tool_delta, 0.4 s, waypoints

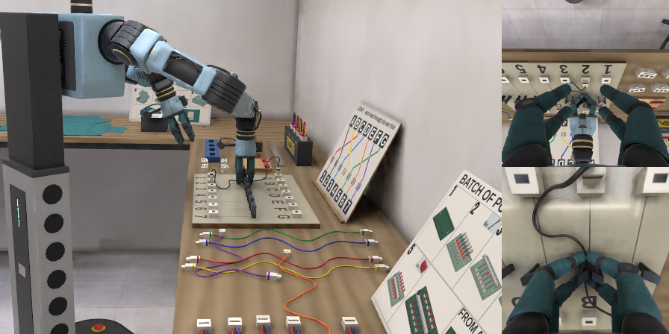R -5 480 1796, 0 100 1, -8 -1 100, 0, tips 19 -7 130, 19 9 130, -19 7 129, -19 -9 130. L -190 348 1788, 41 91 3, -7 0 100, 39, tips 18 28 131, 19 -27 131, -19 -28 131, -19 28 131. Base. Camera 509, 1 24 97, 100 -3 0

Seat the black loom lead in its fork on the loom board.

R500499500500500500531t500482501i500515501m500518502r500486501 L500500500499500499500t500499500i500500500m500500500r500500500 B500500500
